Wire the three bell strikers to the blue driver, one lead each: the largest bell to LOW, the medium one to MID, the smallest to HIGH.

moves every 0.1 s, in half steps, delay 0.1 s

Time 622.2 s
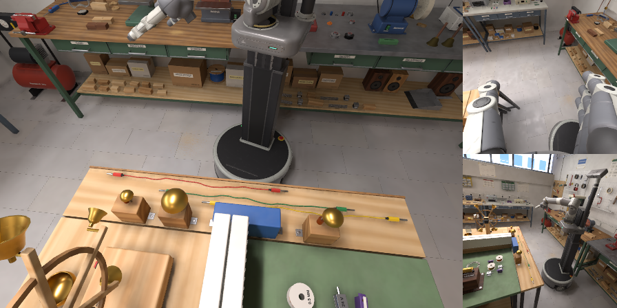C553 R437582443423558525534505594152t500408676i530590678m500590678r470590678e586528445

hold
B500500505
B500500518
B500500535
B500500550
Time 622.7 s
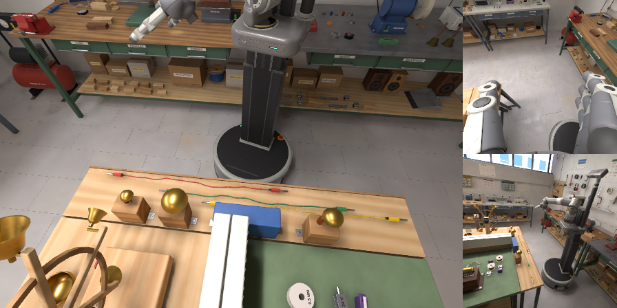C553 R439582439422558522530505595152t500408676i530590678m500590678r470590678e588528446

R504500498 B500500560
B500500565
B500500564
B500500558
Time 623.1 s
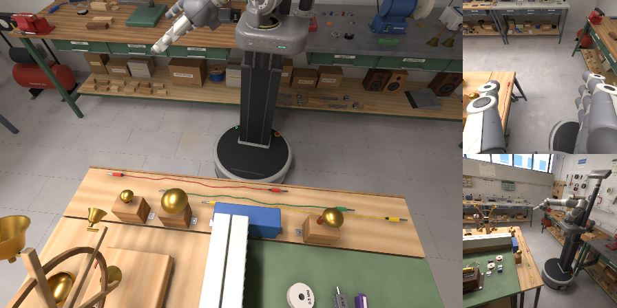C553 R456582422419558507512505599152t500408676i530590678m500590678r470590678e600529456

B500500547
R497500501 B500500533
B500500517
R496500502 B506500504
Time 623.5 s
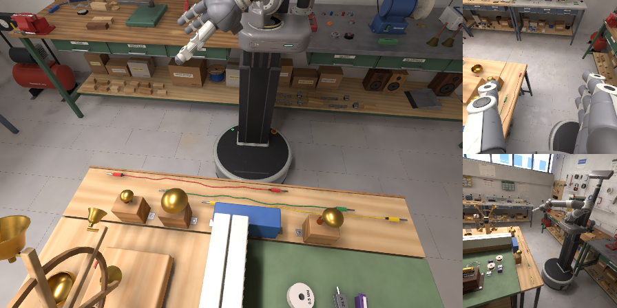C553 R469582413419558497499505600152t500408676i530590678m500590678r470590678e608529466

B520500499
B535500499
B542500500
B539500500
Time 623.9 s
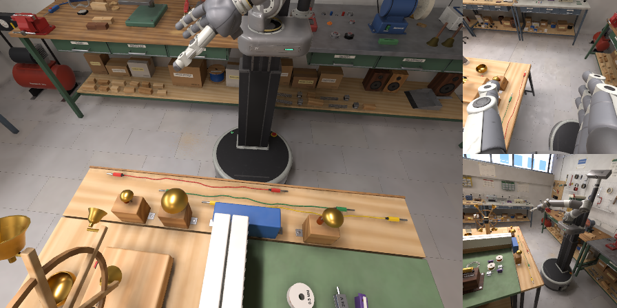C553 R468582402419558496499505600152t500408676i530590678m500590678r470590678e608528459

B527500500
B511500500
hold
hold
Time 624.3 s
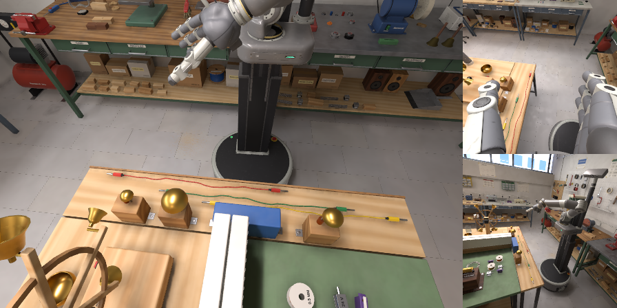C553 R468582393419558497499505600152t500408676i530590678m500590678r470590678e607529446

hold
hold
hold
hold
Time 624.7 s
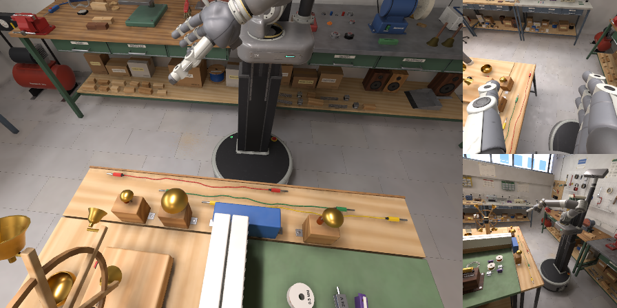C553 R468582393419558497499505600152t500408676i530590678m500590678r470590678e607529447

hold
hold
Ri500501500r500501500
Ri500507497r500507497
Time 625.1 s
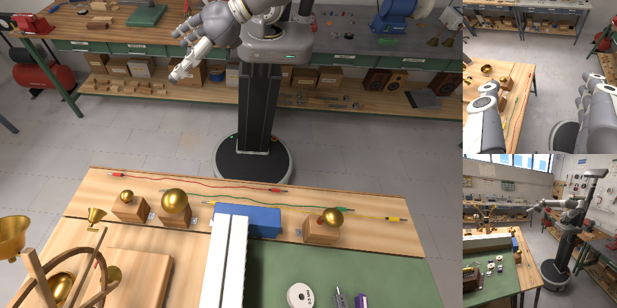C553 R468582393419558497499505600152t500408676i530591678m500590678r470591678e607529447

Ri500517491r500517491
Ri500522487r500522487
Ri500517490r500517490
Ri500516489r500516489
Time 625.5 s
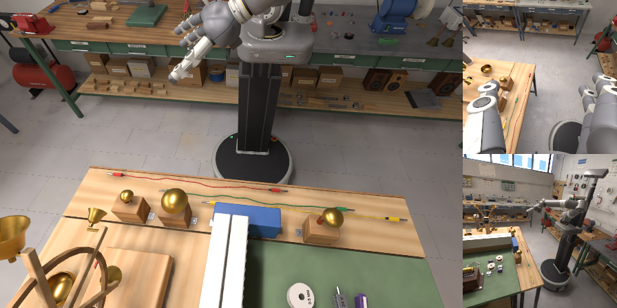C553 R468582393419558497499505600152t500407676i530609668m500590678r470609668e607529447

Ri500511492r500511492
Ri500510492r500510492
hold
R501506498500498500500t500505500m500495500
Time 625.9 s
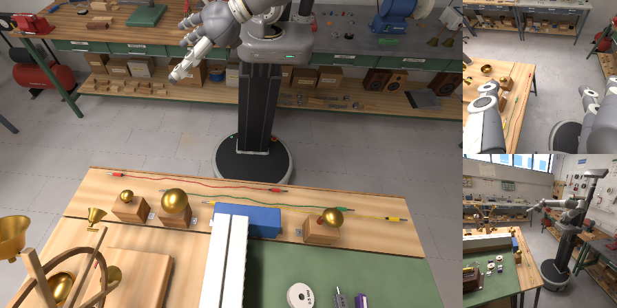C553 R468582393419558497499505600152t500407676i530624658m500590678r470624658e607529447

R509526494499492497500t500512500m500488500
R519550489502484494500t500511500m500489500
R528576483503470488500t500510499m500490499
R533592479504460483500t500508499m500490499
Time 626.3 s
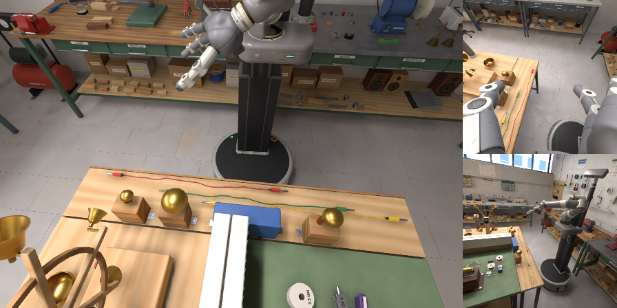C553 R471590391421561490490504599136t500419676i530625657m500578679r470625657e607527449

R528582483507460478500t500507500m500489500
R523564487509464475500t500507500m500488500
R520556487510468473500t500507500m500488500
R520558487511470476500t500507500m500488500
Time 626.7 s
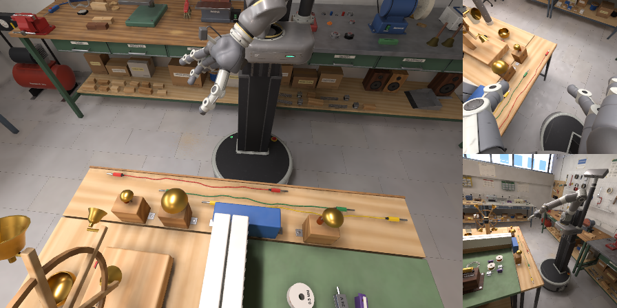C553 R478609386440575473460501592111t500428676i530625657m500562678r470625657e584503456

R520558484512468479500t500508499m500488500
R519554486512468482500t500508500m500488500
R515542488509476487500t500509500m500488495
R511532491506482492500t500509500m500488489
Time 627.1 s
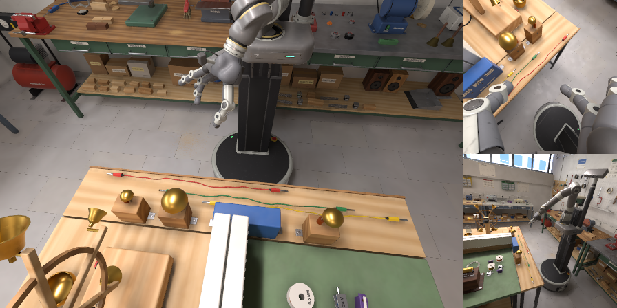C553 R482621383456584469441500581087t500437676i530625657m500547677r470625657e561493455

R513528492503484495500t500510500m500487483
R510528492503486495500t500510499m500489487
R507530493503486495500t500510499m500489493
R508530491503484495500t500511492m500490498
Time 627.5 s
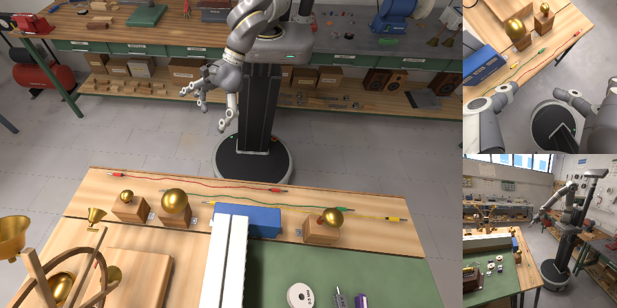C553 R484627381462586467433500575063t500446676i530625657m500533661r470625657e554492453

R511530491502486497500t500512488m500495500
R509532487499486497500t500513484m500495500
R507536486497488501500t500512488
R505538482496488502500t500509493
